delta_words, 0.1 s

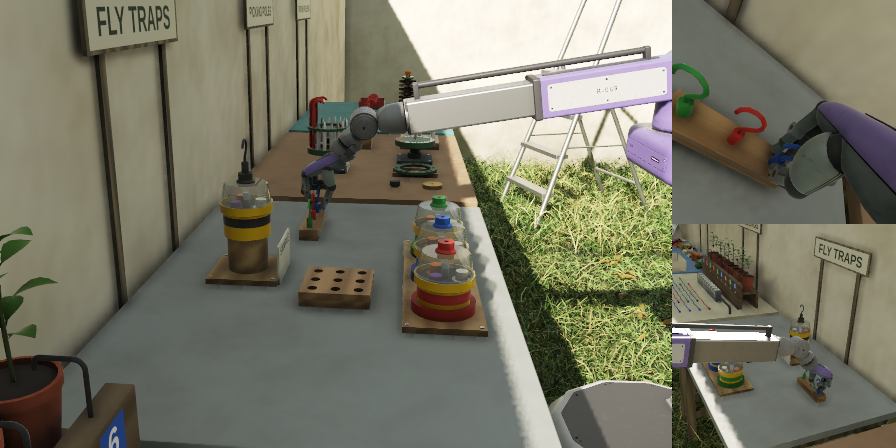R -45 473 1647, 0 100 0, -98 0 21, 9, tips 15 34 122, 24 59 122, 6 57 124, -9 32 78, -18 33 70. Base. Camera 521, 0 30 95, 100 0 0

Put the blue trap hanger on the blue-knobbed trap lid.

R right 0 open 2t499499500i501501500m500501499r500499500l500500501 B500500500
